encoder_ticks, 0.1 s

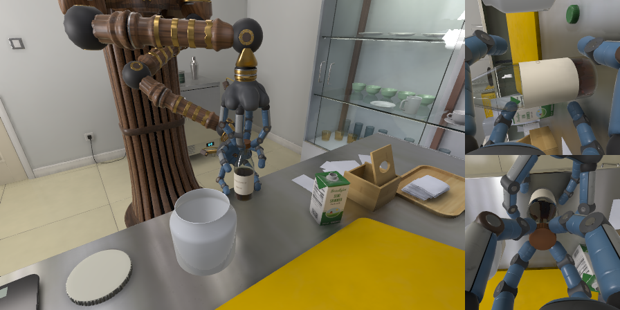R joints 11 91 -93 67 -88 87 -166, 800 27 203, 0 0 -100, 75 66 0, 33, tips 0 -25 178, 26 0 178, 0 27 178, -27 0 178. L joints -68 71 124 104 25 -66 -67, 795 28 72, 91 -33 -24, -41 -60 -69, 128, tips 0 74 179, 74 0 179, 0 -74 179, -74 0 179. Torso joints 379. Camera 1351 -370 508, -75 48 -46, 54 84 -1
2176,3079,985,2807,1045,3039,157,33,0,-25,178,26,0,178,0,27,178,-27,0,178,1277,2853,3456,3236,2336,1299,1289,128,0,74,179,74,0,179,0,-74,179,-74,0,179,379

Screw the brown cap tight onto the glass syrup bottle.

2175,3076,983,2804,1044,3036,157,18,0,-9,169,4,-1,166,-1,2,164,-3,1,165,1278,2853,3456,3235,2336,1299,1289,129,0,74,179,74,0,179,0,-74,179,-74,0,179,379
